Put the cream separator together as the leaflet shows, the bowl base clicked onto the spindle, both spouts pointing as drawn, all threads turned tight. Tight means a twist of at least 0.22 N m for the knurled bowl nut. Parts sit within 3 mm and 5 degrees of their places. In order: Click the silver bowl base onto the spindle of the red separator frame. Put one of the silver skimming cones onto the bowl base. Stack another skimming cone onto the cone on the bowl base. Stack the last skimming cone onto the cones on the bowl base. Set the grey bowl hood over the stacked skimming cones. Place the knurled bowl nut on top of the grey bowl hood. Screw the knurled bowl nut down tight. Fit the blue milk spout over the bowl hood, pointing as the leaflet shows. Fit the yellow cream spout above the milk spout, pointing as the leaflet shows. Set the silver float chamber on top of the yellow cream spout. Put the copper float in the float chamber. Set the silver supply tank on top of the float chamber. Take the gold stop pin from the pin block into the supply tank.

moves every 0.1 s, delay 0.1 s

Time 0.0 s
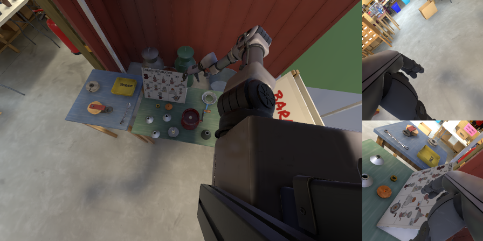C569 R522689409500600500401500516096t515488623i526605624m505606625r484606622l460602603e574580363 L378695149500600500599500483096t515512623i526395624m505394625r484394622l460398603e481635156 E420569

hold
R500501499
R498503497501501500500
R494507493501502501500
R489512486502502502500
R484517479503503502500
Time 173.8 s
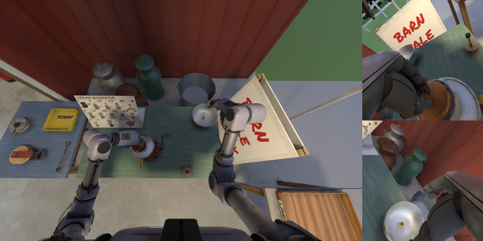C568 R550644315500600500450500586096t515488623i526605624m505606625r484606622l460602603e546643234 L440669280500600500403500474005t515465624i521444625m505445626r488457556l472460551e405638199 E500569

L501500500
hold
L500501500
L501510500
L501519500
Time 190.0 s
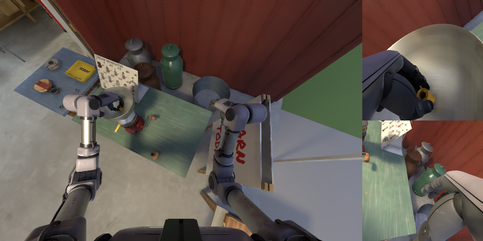C568 R550644315500600500450500586096t515488623i526605624m505606625r484606622l460602603e546643234 L411656332500600500450500414015t515470624i522439625m505440625r488457556l472459551e407632237 E500569

L476525508500494500500
L482525507500494500500
L490518504500496501500
L496506501501498501500
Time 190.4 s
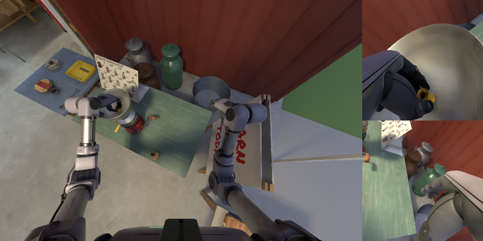C568 R550644315500600500450500586096t515488623i526605624m505606625r484606622l460602603e546643234 L403665335501600500456500410015t515470624i522439625m505440625r488457556l472459551e406632237 E500569

hold
hold
L500499501
hold
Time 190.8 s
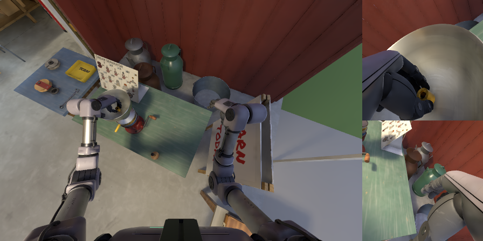C568 R550644315500600500450500586096t515488623i526605624m505606625r484606622l460602603e546643234 L402667335500600500458500409015t515470624i522439625m505440625r488457556l472459551e407632237 E500569

L500501501
L499505501500500499500
L499508501500500498500
L499510501
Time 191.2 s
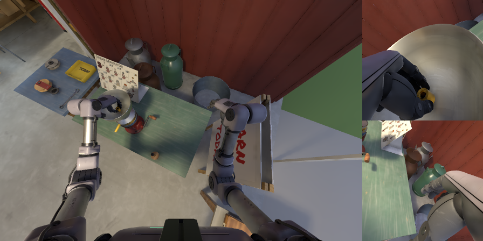C568 R550644315500600500450500586096t515488623i526605624m505606625r484606622l460602603e546643234 L402668336500600500458500409015t515470624i522439625m505440625r488457556l472459551e407632237 E500569

L500508500
hold
hold
L500501500t502479493i499510497m500511495
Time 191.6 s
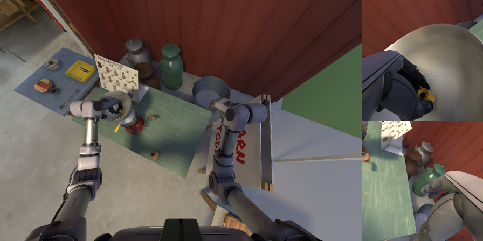C568 R550644315500600500450500586096t515488623i526605624m505606625r484606622l460602603e546643234 L402671336502600501458501409015t515470624i522439625m505440625r488457556l472459551e407632237 E500569

Lt501493498i500503499m500504498
Lt500501500i500499500m500499500
L500501500
Li500499500m500499500
Lt500500499i500499500m500499500
Lt500502500i500497500m500497500
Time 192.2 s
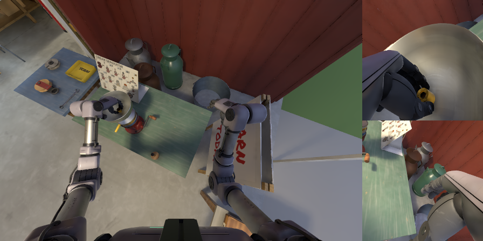C568 R550644315500600500450500586096t515488623i526605624m505606625r484606622l460602603e546643234 L402671336502600500458501409020t515472624i522437625m505438625r488457556l472459551e408633237 E500569

Lt500506500i501493500m500491500r500501503l500501502
Lt500507500r500503506l501502505
Lt500504500r500503506l501502506
Lt500500501m500499500r500502507l500502506
Lt500498500
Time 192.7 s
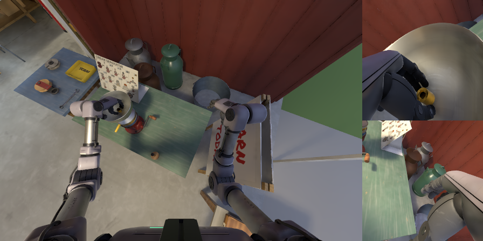C568 R550644315500600500450500586096t515488623i526605624m505606625r484606622l460602603e546643234 L402672336502600500458501409034t515478624i523430625m505429625r489459561l473462555e408633237 E500569

Ll500500503
Lr500500502
Lr500500501l500500501
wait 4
L501500501
hold
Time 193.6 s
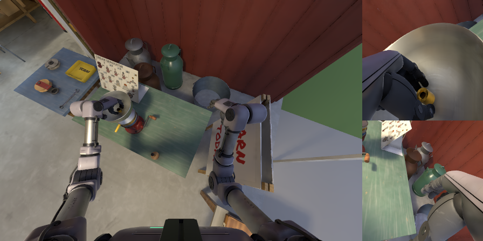C568 R550644315500600500450500586096t515488623i526605624m505606625r484606622l460602603e546643234 L402672336502600500458501409031t515476624i523430625m505430625r489460566l473462560e408633237 E500569

hold
hold
L500478500
L500456500
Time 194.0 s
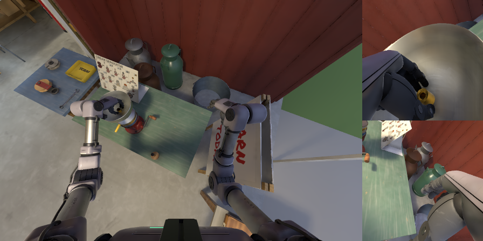C568 R550644315500600500450500586096t515488623i526605624m505606625r484606622l460602603e546643234 L402672336502600500458501409031t515476624i523430625m505430625r489460566l473462560e408633237 E500569

L499444501
L500447498500501500500t500501500i500499500m500499500
L509459488500506500500
L518471477500511500500
